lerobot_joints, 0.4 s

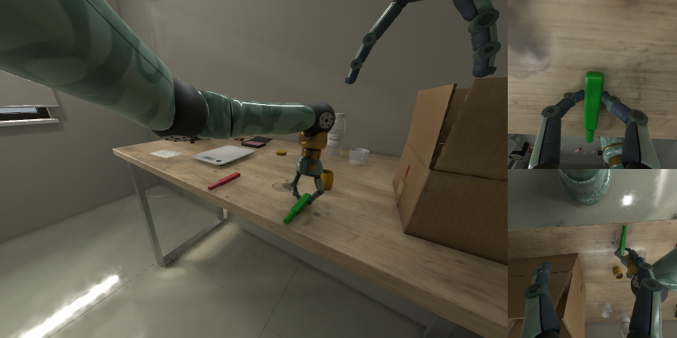R joints 108 12 -85 95 104 -97 -5, 354 47 1065, 0 0 -100, 0 100 0, 83, tips 0 -50 96, 0 49 97. L joints 64 35 -68 79 68 -91 130, 444 161 832, -8 0 -100, 0 -100 0, 13, tips 0 13 96, 0 -11 97. Torso joints 373. Camera 110 56 1038, 75 55 -38, 59 -80 0
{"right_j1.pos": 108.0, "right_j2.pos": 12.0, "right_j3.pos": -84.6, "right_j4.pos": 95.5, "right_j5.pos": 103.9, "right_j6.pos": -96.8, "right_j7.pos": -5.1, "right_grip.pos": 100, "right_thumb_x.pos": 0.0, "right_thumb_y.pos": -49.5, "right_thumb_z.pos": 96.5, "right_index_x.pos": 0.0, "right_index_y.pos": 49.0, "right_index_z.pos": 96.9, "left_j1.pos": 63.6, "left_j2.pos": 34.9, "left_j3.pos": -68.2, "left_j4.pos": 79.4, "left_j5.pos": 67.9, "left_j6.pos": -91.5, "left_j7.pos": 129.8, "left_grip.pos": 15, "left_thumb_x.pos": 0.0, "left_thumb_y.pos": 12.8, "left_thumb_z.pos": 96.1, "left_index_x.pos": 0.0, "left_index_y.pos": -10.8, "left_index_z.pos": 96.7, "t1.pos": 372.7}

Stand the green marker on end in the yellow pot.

{"right_j1.pos": 108.0, "right_j2.pos": 12.0, "right_j3.pos": -84.6, "right_j4.pos": 95.5, "right_j5.pos": 103.9, "right_j6.pos": -96.8, "right_j7.pos": -5.1, "right_grip.pos": 100, "right_thumb_x.pos": 0.0, "right_thumb_y.pos": -49.5, "right_thumb_z.pos": 96.5, "right_index_x.pos": 0.0, "right_index_y.pos": 49.0, "right_index_z.pos": 96.9, "left_j1.pos": 64.0, "left_j2.pos": 35.2, "left_j3.pos": -67.9, "left_j4.pos": 80.3, "left_j5.pos": 68.2, "left_j6.pos": -92.3, "left_j7.pos": 130.3, "left_grip.pos": 0, "left_thumb_x.pos": 0.0, "left_thumb_y.pos": 1.9, "left_thumb_z.pos": 91.3, "left_index_x.pos": 0.0, "left_index_y.pos": 7.1, "left_index_z.pos": 87.9, "t1.pos": 372.7}
